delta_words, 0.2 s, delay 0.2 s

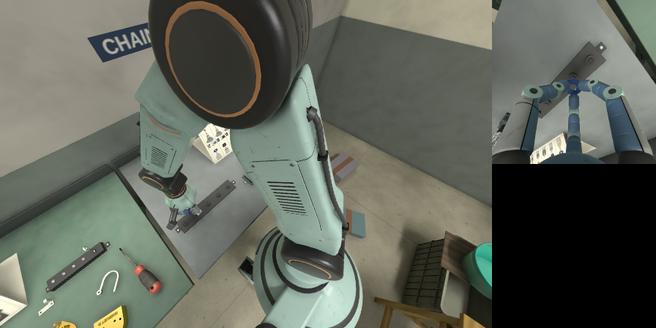R -199 590 221, 0 100 0, -85 1 53, 17, tips 0 -16 146, 14 8 146, -15 8 146. Base. Camera 672, 0 82 58, 100 0 0

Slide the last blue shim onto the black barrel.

R right 83 up 48 away 69 ccw 6 close 15t500510496i486492493m512493493 B500500500
